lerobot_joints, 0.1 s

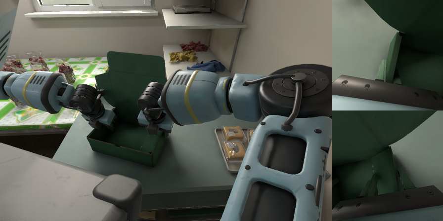R joints 139 22 -116 105 -93 61 -97, 530 -59 57, 31 8 -95, 3 -100 -8, 56. L joints 125 39 -106 112 -109 73 -102, 533 163 20, 35 1 -94, 0 -100 -1, 9. Torso joints 400. Base. Camera 115 -225 503, 76 24 -61, 30 -95 -1
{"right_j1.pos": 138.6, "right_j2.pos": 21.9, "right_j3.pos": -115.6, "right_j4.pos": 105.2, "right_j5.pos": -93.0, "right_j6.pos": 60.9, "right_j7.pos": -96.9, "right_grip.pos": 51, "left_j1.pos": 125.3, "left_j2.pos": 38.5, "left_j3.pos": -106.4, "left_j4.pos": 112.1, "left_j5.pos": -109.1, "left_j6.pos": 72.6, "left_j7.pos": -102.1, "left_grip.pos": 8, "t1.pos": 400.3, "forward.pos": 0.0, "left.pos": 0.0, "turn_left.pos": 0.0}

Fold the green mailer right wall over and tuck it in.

{"right_j1.pos": 138.1, "right_j2.pos": 18.3, "right_j3.pos": -118.3, "right_j4.pos": 105.1, "right_j5.pos": -99.0, "right_j6.pos": 62.2, "right_j7.pos": -90.7, "right_grip.pos": 51, "left_j1.pos": 125.3, "left_j2.pos": 38.3, "left_j3.pos": -106.9, "left_j4.pos": 112.9, "left_j5.pos": -111.3, "left_j6.pos": 72.7, "left_j7.pos": -100.8, "left_grip.pos": 0, "t1.pos": 400.2, "forward.pos": 0.0, "left.pos": -0.1, "turn_left.pos": 0.0}
